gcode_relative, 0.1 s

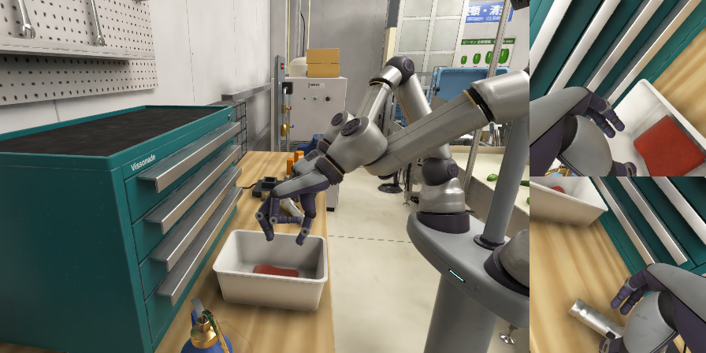R 511 -167 85, 3 -14 -99, 98 20 0, 44, tips 17 21 137, 25 82 138, 5 82 138, -11 31 88. L 636 153 135, 18 23 -96, -95 28 -11, 46, tips 17 -20 137, 25 -83 138, 5 -83 138, -11 -31 88. Camera 747 703 464, -12 -94 -33, -99 12 -1

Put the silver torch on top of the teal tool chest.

T1 G91 G1 X5.6 Y0.0 Z-7.4 A0.2 B0.2 C1.2 S44.2
T2 G91 G1 X0.0 Y0.0 Z0.0 A0.0 B0.0 C0.0 S46.3
